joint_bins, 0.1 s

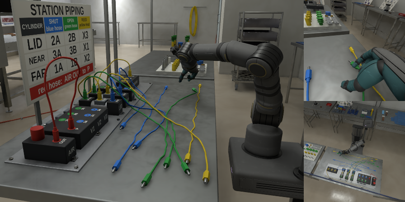R joints 102 -37 71 112 -9 61 123, 387 -202 63, 44 -39 -81, -71 -70 -5, 25, tips 13 13 105, 13 65 105, 5 36 63. Torso joints 349. Base. Camera 293 1011 357, 19 -93 -31, -98 -20 0

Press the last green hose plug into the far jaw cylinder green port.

119 131 119 132 125 121 115 80 128 128 128 128 128 128 128 128 128 128 128 128 128
